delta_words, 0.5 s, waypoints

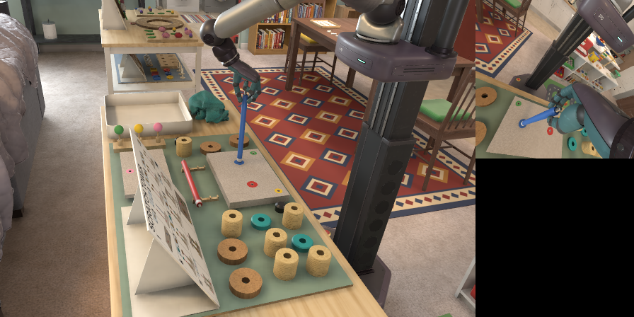R 60 491 1205, 0 100 0, 99 0 11, 12, tips 14 33 125, 24 60 125, 7 59 125, -10 43 56, -22 42 50. Base. Camera 773, 4 51 86, 100 -8 0

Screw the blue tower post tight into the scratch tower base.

R right 0 ccw 42 open 14t501493500i500508500m500509500r500497508l500498505 B500500500
